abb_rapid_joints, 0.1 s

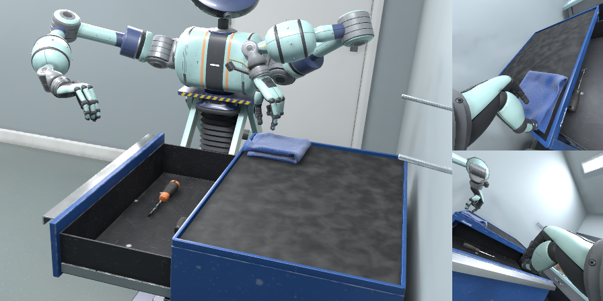R joints 127 61 -142 98 -151 -39 -114, 574 -217 227, 30 64 -71, 31 64 70, 0, tips 15 41 124, 22 51 126, 4 50 125, -12 51 122. L joints 141 47 -123 138 90 -99 133, 401 256 222, 1 2 -100, -58 -82 -2, 24, tips 15 -20 124, 15 -75 125, 6 -44 72, -10 -40 66. Torso joints 322. Camera 1979 574 779, -89 -25 -38, -29 96 6
T_ROB_R: MoveAbsJ [126.5,60.9,-142.2,98.1,-151.2,-38.6,-114.1], vmax, fine, tool0;
T_ROB_R: g_MoveTo 0.0;
T_ROB_R: Set_thumb [14.9,41.3,124.3];
T_ROB_R: Set_index [21.5,51.3,125.7];
T_ROB_R: Set_middle [4.4,49.6,125.1];
T_ROB_R: Set_ring [-12.3,50.9,121.9];
T_ROB_L: MoveAbsJ [141.4,47.3,-123.2,138.0,89.8,-98.8,133.4], vmax, fine, tool0;
T_ROB_L: g_MoveTo 24.3;
T_ROB_L: Set_thumb [15.4,-19.7,124.5];
T_ROB_L: Set_index [15.1,-74.6,125.1];
T_ROB_L: Set_middle [6.0,-43.5,71.6];
T_ROB_L: Set_ring [-9.8,-40.1,66.0];
Set_torso [322.0];

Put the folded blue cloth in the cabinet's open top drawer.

T_ROB_R: Set_thumb [15.0,45.1,123.1];
T_ROB_R: Set_index [20.3,48.2,123.9];
T_ROB_R: Set_middle [4.5,49.6,124.5];
T_ROB_R: Set_ring [-12.3,51.7,121.9];
T_ROB_L: g_MoveTo 24.2;
T_ROB_L: Set_thumb [15.5,-19.6,124.5];
T_ROB_L: Set_index [15.2,-73.9,125.6];
T_ROB_L: Set_middle [5.9,-43.6,74.4];
T_ROB_L: Set_ring [-9.8,-40.0,66.4];
